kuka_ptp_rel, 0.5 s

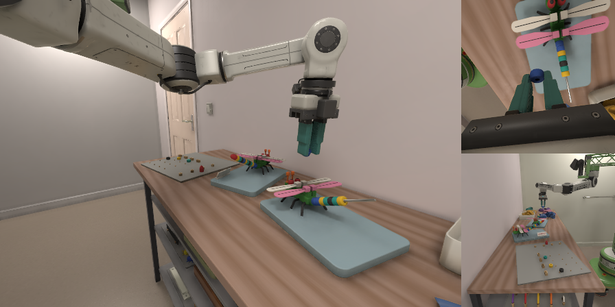R joints -59 80 82 88 -75 -100 59, 828 133 220, 0 8 -100, 100 5 0, 21. Torso joints 518. Base. Camera 514 -273 325, 28 93 -23, 96 -29 -1

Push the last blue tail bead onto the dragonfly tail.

PTP_REL {A1 5.14, A2 0.82, A3 1.51, A4 -1.62, A5 2.62, A6 -1.06, A7 -3.46}
GRIP(14.1)
